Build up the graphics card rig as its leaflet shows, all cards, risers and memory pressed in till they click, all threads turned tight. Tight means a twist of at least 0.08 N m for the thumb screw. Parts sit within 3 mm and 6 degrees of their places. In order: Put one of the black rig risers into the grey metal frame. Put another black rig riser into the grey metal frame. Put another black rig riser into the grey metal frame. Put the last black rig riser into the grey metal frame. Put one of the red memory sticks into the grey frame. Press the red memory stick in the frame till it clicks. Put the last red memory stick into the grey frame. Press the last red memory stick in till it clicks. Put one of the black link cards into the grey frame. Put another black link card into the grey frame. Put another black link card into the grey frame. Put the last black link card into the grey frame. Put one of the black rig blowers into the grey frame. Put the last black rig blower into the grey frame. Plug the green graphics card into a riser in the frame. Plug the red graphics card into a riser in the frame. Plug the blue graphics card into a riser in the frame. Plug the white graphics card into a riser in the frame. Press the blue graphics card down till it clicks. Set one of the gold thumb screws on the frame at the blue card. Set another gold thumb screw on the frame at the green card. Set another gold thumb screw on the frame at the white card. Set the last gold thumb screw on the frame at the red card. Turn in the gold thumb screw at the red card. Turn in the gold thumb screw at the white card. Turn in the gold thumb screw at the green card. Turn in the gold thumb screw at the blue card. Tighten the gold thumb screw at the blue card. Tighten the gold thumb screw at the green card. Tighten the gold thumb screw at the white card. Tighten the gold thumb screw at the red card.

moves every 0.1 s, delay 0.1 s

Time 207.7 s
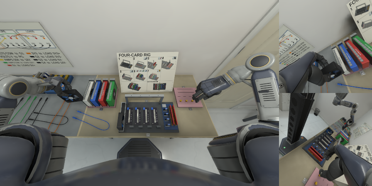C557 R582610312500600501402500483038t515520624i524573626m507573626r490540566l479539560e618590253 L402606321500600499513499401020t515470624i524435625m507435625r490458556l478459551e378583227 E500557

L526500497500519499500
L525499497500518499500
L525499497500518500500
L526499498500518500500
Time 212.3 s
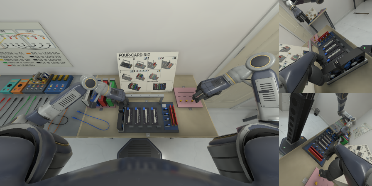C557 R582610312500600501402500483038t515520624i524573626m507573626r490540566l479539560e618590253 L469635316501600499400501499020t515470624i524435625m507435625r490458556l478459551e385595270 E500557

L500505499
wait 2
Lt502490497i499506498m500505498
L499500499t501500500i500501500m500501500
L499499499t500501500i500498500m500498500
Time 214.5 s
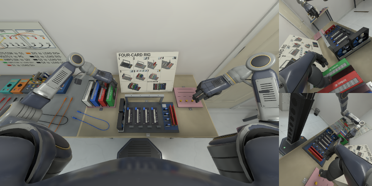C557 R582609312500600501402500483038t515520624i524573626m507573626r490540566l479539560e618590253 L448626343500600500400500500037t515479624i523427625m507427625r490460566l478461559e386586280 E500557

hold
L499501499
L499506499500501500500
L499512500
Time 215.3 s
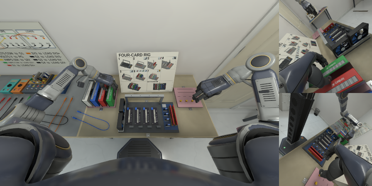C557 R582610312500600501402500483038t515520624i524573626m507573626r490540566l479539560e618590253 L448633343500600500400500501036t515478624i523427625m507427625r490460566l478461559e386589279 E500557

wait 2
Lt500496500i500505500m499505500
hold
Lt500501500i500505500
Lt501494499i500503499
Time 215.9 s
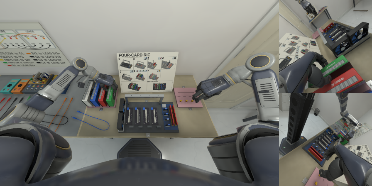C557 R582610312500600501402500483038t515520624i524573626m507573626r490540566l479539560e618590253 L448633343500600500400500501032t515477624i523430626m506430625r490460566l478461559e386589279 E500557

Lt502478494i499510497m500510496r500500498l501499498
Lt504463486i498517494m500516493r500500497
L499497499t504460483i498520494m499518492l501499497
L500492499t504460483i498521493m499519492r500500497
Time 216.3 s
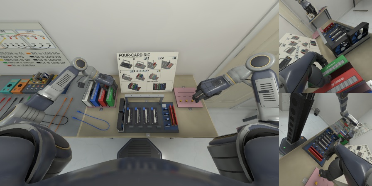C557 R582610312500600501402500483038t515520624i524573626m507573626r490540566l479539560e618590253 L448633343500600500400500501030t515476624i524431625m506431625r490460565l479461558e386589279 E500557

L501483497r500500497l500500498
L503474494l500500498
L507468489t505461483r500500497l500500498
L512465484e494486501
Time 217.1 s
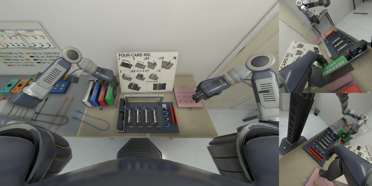C557 R582610312500600501402500483038t515520624i524573626m507573626r490540566l479539560e618590253 L456612333500600500400500501028t514475624i524432625m506431625r490459558l479459553e383580280 E500557

L533474467e501489509
L536480466e504489513
L539486467r499499499e507489518
L541490469e513491524
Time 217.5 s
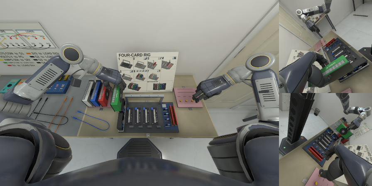C557 R582610312500600501402500483038t515520624i524573626m507573626r490540566l479539560e618590253 L470600319499600500400499501028t515475624i524432625m506431625r490458556l478458551e383575283 E500557

L544494472e519489530
L547497476e526487535
L549499481e531487537
L550500486e540488538
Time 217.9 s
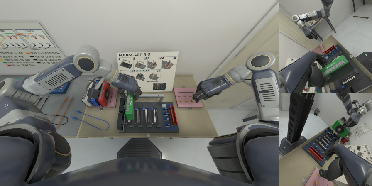C557 R582609312500600501402500483038t515520624i524573626m507573626r490540566l479539560e618590253 L490598307499600500400499501028t515475624i524432625m506431625r490458556l478458551e392569297 E500557

L547506492e541492533
L540513498e537498524
L528523501e525508513
L514537501e510520502
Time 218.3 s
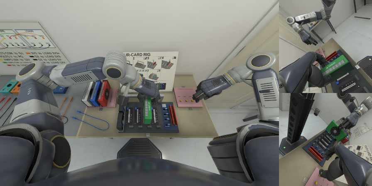C557 R581609312500600501402500483038t515520624i524573626m507573626r490540566l479539560e617590253 L510601303499600500400499501028t515475624i524432625m506431625r490458556l478458551e409565311 E500557

L503543501e500525495
L499543501e497524493
L498536502e497520493
L499525503e498513495
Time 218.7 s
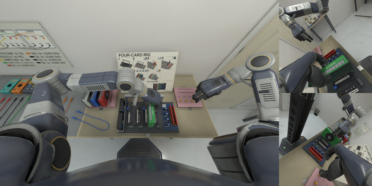C557 R581610312500600501402500483038t515520624i524573626m507573626r490540566l479539560e617590253 L514619304500600500400500501028t515475624i524432625m506431625r490458556l478458551e411575310 E500557

L499514502
L499505500
hold
hold
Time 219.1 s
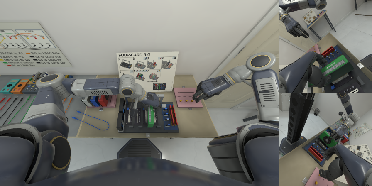C557 R581610312500600501402500483038t515520624i524573626m507573626r490540566l479539560e617590253 L514627305500600500400500501028t515475624i524432625m506431625r490458556l478458551e411579309 E500557

Lr500499500l502502504
hold
hold
Ll502502503
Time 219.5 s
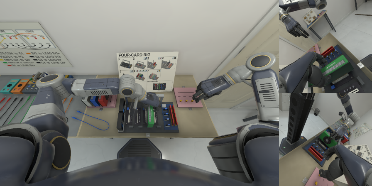C557 R581610312500600501402500483038t515520624i524573626m507573626r490540566l479539560e617590253 L514627305500600500400500501028t515475624i524432625m506431625r490457556l479460553e411579309 E500557

Ll502503503
hold
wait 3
L498500500500499500500
L497501500
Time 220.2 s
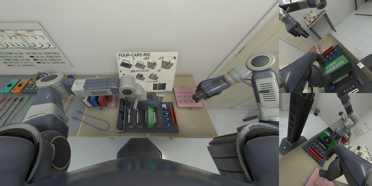C557 R581610312500600501402500483038t515520624i524573626m507573626r490540566l479539560e617590253 L514627305500600500400500501028t515475624i524432625m506431625r490457556l480463557e411579309 E500557

L497501499500499500500
L499501499
L499501499
L499502499
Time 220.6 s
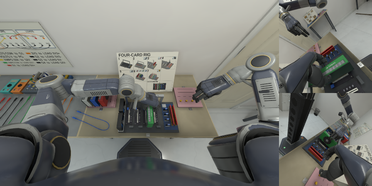C557 R581610312500600501402500483038t515520624i524573626m507573626r490540566l479539560e617590253 L514628305500600500400500499028t515475624i524432625m506431625r490457556l480463557e410579308 E500557

L499502499
L499502499
hold
hold
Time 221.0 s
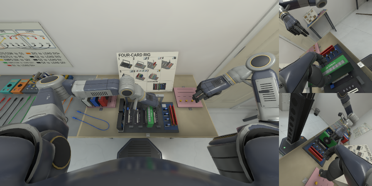C557 R581610312500600501402500483038t515520624i524573626m507573626r490540566l479539560e617590253 L514629305500600500400500499028t515475624i524432625m506431625r490457556l480463557e410580308 E500557

L498502499
L497504500
L496506500
L496508500
L496510500
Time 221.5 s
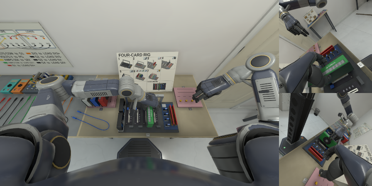C557 R581610312500600501402500483038t515520624i524573626m507573626r490540566l479539560e617590253 L514629306500600500400500499028t515474624i525431625m506431625r490457556l480463557e410580308 E500557

L495512501
L496512501499500501500
L496511499
L496511499
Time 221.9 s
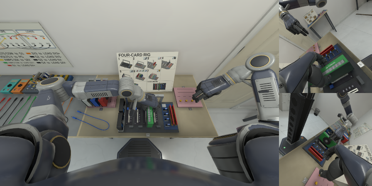C557 R581610313500600501402500483038t515520624i524573626m507573626r490540566l479539560e617590253 L514630306501600500400501499028t515474624i525431625m506431625r490457556l480463557e409581307 E500557

L497510499
L498505499
L499500499
L499500499
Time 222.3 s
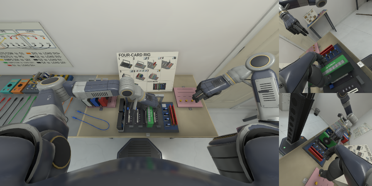C557 R582610313500600501402500483038t515520624i524573626m507573626r490540566l479539560e617590253 L514630306500600499400500499028t515475624i525431625m506431625r490457556l480463557e410581308 E500557

hold
hold
Lt502479494i499511497m499510497l500501501
Lt501500500i500501500m500501500l500500501
L499500499t500502500i500499500m500499500l500499500
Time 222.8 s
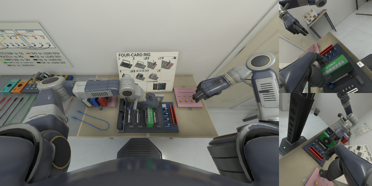C557 R581609312500600501402500483038t515520624i524573626m507573626r490540566l479539560e617590253 L514630306500600499400500499029t515475624i525431625m506431625r490457556l480463557e410581308 E500557

L499498499t500502500i500497500m500497500l500499499
L498489499t500503500i500496500m500496500
L496480500t500505500i500495500m500495500r500501502l500500501
L486476505t500504500i499497500m500497500r500502506l500499501e488485498
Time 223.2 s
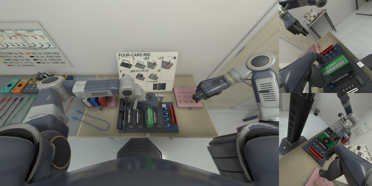C557 R581610312500600501402500483038t515520624i524573626m507573626r490540566l479539560e617590253 L514628306500600499400500499035t515478624i525428625m506428625r490457556l479463557e410580308 E500557

L475478511t500501500i499500500m499500500r500501504e477484491
L463486516m500501500r500503504l500499501
L455494519r500502504
L452498521r500501505l500499501
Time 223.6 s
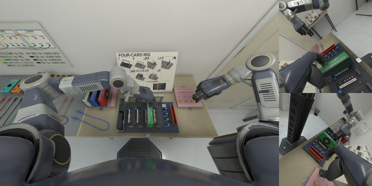C557 R581610312500600501402500483038t515520624i524573626m507573626r490540566l479539560e617590253 L503620310500600500400500499040t515481624i524426625m506426625r490459561l479462558e401575304 E500557

L452499522
L452498521e476500471
L452498521e479498473
L452498522e483499476
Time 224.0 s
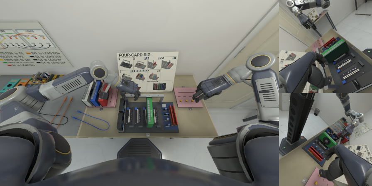C557 R582610312500600501402500483038t515520624i524573626m507573626r490540566l479539560e618590253 L483619320500600499400500499039t515481624i524427625m506426625r490460566l478461559e388577289 E500557

L452498522501501500500e488500480
L452498522e490499483
L452499521e493499487
L452499521e496497493
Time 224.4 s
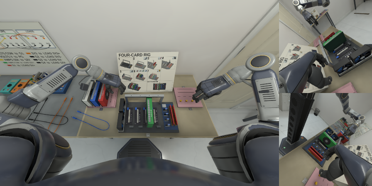C557 R582610312500600501402500483038t515520624i524573626m507573626r490540566l479539560e618590253 L461618330501600500400501500039t515481624i524427625m506426625r490460566l479461559e381577279 E500557

L454500521e497497495
L459505519e499499498
L466512515e501502501
L479519509e502507500
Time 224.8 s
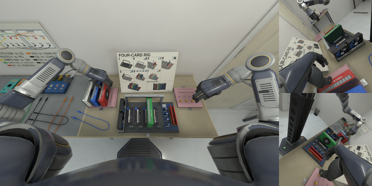C557 R582610312500600501402500483038t515520624i524573626m507573626r490540566l479539560e618590253 L441619340501600500400501500039t515481624i524427625m506426625r490460566l479461559e380576276 E500557

L490521503e503509500
L497514500
hold
hold
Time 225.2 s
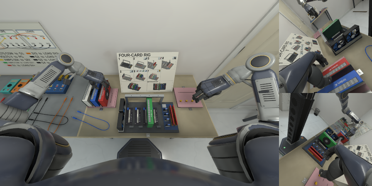C557 R582610312500600501402500483038t515520624i524573626m507573626r490540566l479539560e618590253 L435627343501600500400501500039t515481624i524427625m506426625r490460566l479461559e381579275 E500557

L500499499
L500501499
L500507500
L500513500
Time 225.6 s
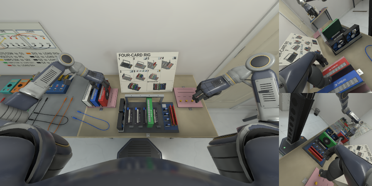C557 R582610312500600501402500483038t515520624i524573626m507573626r490540566l479539560e618590253 L435627343500600500400500500039t515481624i524427625m506426625r490460566l479461559e380579275 E500557

L500514499
L500512499
L500507499500500501500
hold
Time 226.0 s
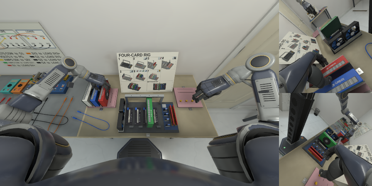C557 R582610312500600501402500483038t515520624i524573626m507573626r490540566l479539560e618590253 L435633343500600500400500500038t515480624i524427625m506426625r490460566l479461559e382583275 E500557

hold
Lt500497500i500504500m500504500
Lt500496500m500505500
Li500505500
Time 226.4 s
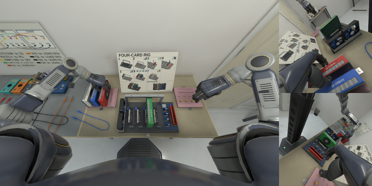C557 R582610312500600501402500483038t515520624i524573626m507573626r490540566l479539560e618590253 L435633343499600500400499500037t515479624i524427625m506427625r490460566l479461559e382583275 E500557

Lt500502500i500505500m500505500
Lt500494499i499503499m500503499
Lt502478494i499510497m499510496r500500498l500499498
Lt504462486i498516495m499515493r500500497l501500497
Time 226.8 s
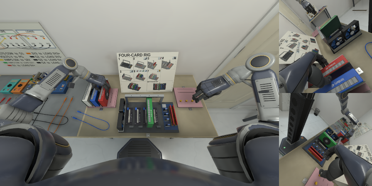C557 R582610312500600501402500483038t515520624i524573626m507573626r490540566l479539560e618590253 L435633343499600500400499500032t515478624i524431625m506431625r490460566l479461559e382583275 E500557

Lt504460483i498519494m499518492l501499497
L500498499t504460483i497520493m499519492r500500497l501499498
L500494499r500500497l501499498
L500488499l500500498
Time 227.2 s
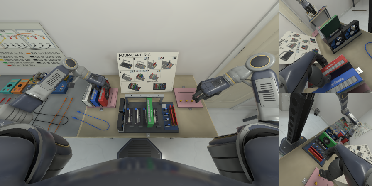C557 R582610312500600501402500483038t515520624i524573626m507573626r490540566l479539560e618590253 L435633343499600500400499500029t515475624i524431625m506431625r490460562l479460556e382583275 E500557

L502480497r500500497l500500498e496489501
L504473492e495487500
L510471482r500499497l500499498e493489493
L517473472e492491487
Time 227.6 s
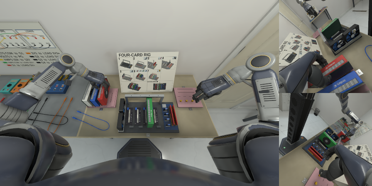C557 R582610312500600501402500483038t515520624i524573626m507573626r490540566l479539560e618590252 L436626341499600500400499500028t515475624i523431625m505432625r490460559l479460554e380579275 E500557

L522474465e492492485
L524474463r500499499l500499498e493493486
L527474463e494491490
L528475465e495490494
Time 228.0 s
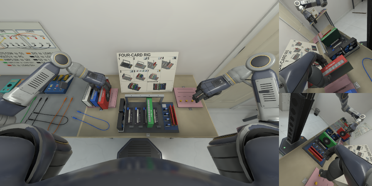C557 R582610312500600501402500483038t515520624i524573626m507573626r490540566l479539560e618590253 L445614328499600501400499500028t515475624i523431625m505432625r490459557l478459552e377575269 E500557

L530475467t504461483r499499499e498491501
L532475468e500489507
L535476471e502486515
L538478474e505483523
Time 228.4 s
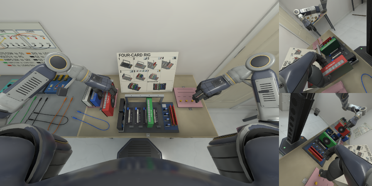C557 R582610312500600501402500483038t515520624i524573626m507573626r490540566l479539560e618590253 L458604313499600500400499500028t515475624i523431625m505432625r490458556l478458551e375570268 E500557

L541487479e509484530
L544498485e515488537
L539510493e519494536
L531520499500500499500e518502528
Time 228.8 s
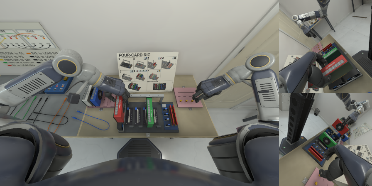C557 R582610312500600501402500483038t515520624i524573626m507573626r490540566l479539560e618590253 L476598304499600500400499500028t515475624i523431625m505432625r489458556l478458551e380563282 E500557

L517533501e509513512
L506542500e503521500
L500542500e501523495
L499537501e500520494
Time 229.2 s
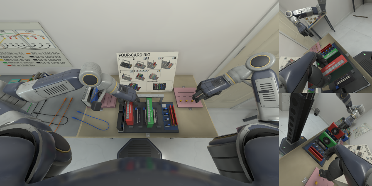C557 R581610312500600501402500483038t515520624i524573626m507573626r490540566l479539560e617590253 L485613304499600499400499500028t515475624i523431625m505432625r489458556l478458551e385568289 E500557

L499528502e500516495
L499518502e501510497
L499509501e500506498
Lt503461483r500499500e500501500
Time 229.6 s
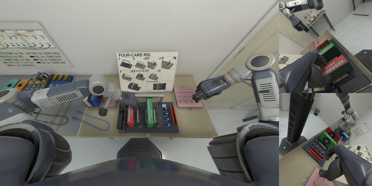C557 R582610312500600501402500483038t515520624i524573626m507573626r490540566l479539560e618590253 L486626305500600500400500500028t515475624i523431625m505432625r489458556l478458551e385575287 E500557

hold
hold
Ll502502504
hold
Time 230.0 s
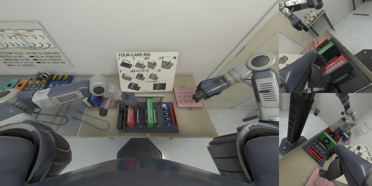C557 R582609312500600501402500483038t515520624i524573626m507573626r490540566l479539560e618590253 L485626305500600500400500500028t514475624i523431625m505431625r490457556l478458551e385575287 E500557

Ll502502504
Ll502502504
Ll502502503
Ll502502503
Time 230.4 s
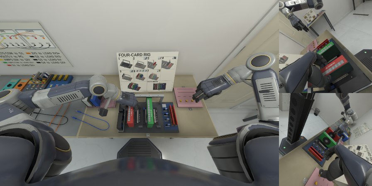C557 R582609312500600501402500483038t515520624i524573626m507573626r490540566l479539560e618590253 L485626305500600500400500500028t514475624i523431625m505431625r490457557l480461555e385575287 E500557

hold
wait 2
L499500499
L498502498
L499502498
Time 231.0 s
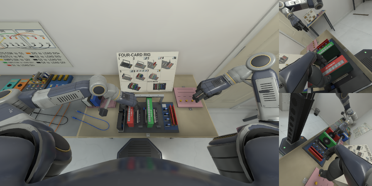C557 R582609312500600501402500483038t515520624i524573626m507573626r490540566l479539560e618590253 L485627305500600500400500500028t514475624i523431625m505431625r490457557l481463558e385575286 E500557

L500501499
L500501499
L499501499
L499501499
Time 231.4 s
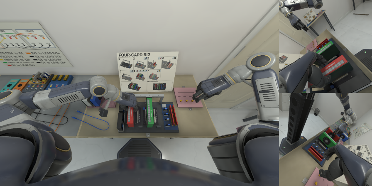C557 R582609312500600501402500483038t515520624i524573626m507573626r490540566l479539560e618590253 L485628305500600500400500500028t514475624i523431625m505431625r490457557l481463558e385576286 E500557

L499502499
hold
L499501499
hold
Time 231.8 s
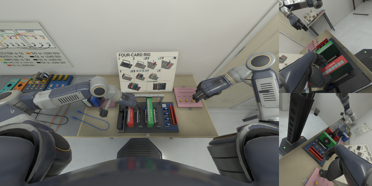C557 R582609312500600501402500483038t515520624i524573626m507573626r490540566l479539560e617590253 L485629305500600500400500500028t514475624i523431625m505431625r490457557l481463558e385576286 E500557

hold
L499502500
L498504500499501500500
L497506500
L496507500500500501500
L496510500
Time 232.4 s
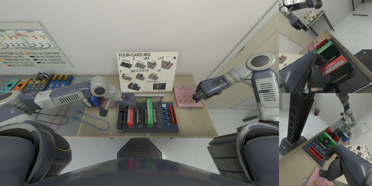C557 R581610313500600501402500483038t515520624i524573626m507573626r490540566l479539560e617590253 L485629305500600499400500501028t514474624i523431625m505431625r490457557l481463558e385576286 E500557

L496512501
L496512501
L496510499
L497511499
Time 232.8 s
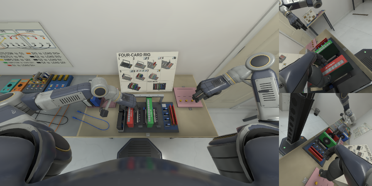C557 R581610313500600501402500483038t515520624i524573626m507573626r490540566l479539560e617590253 L485630305500600500400500501028t514474624i523431625m505431624r490457557l481463558e385577286 E500557

L497510499
L498505499
L499500499
L500500499
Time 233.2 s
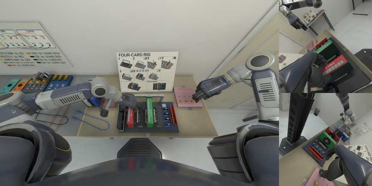C557 R581610313500600501402500483038t515520624i524573626m507573626r490540566l479539560e617590253 L485630305499600500400499501028t514475624i523431625m505431624r490457557l481463558e385577286 E500557

hold
hold
hold
Lt503470489i499515495m500515494l500501501
L499500499t501489498i500505499m500505499
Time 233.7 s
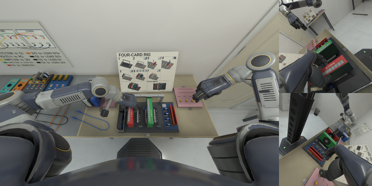C557 R582609312500600501402500483038t515520624i524573626m507573626r490540566l479539560e618590253 L485630305499600499400499501029t514475624i523431625m505431625r490457556l480464558e385577286 E500557

Lt500501500i500499500m500499500l500499500
L499498499t500502500i500498500m500498500l500499499
L499489499t500503500i500497500m500497500
L497480501t500503500i500496500m500497500e498488502
L488477506m500497500e493487495
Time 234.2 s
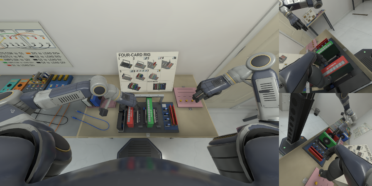C557 R582609312500600501402500483038t515520624i524573626m507573626r490540566l479539560e618590253 L485627305499600499400499501035t514478624i523428625m505428625r490457556l479463557e385576286 E500557

L478478512t500503500i500499500m500499500r500501502l500499501e489489487
L467485518t501502500m501500500r500503504e486494479
L459494523t501501500i501501500r500502507e485499474
L455498526r500500505l500499501e489503476
